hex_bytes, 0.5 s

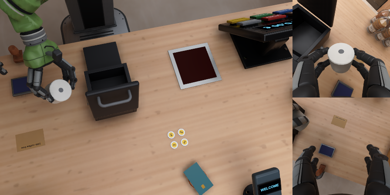R -407 653 266, 18 95 -26, -80 -1 -60, 126, tips 18 -74 147, 18 74 147, -18 74 147, -18 -74 147. L -203 702 265, 23 77 -59, -66 -32 -68, 54, tips 18 35 146, 18 -36 146, -18 -36 146, -18 35 146. Camera 827, 7 94 33, 100 -8 0

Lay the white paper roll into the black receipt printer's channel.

8008008008008008000008008008008008008008008008008008008008D66306EE9725B5471AEC800800800800800800800800800800800800
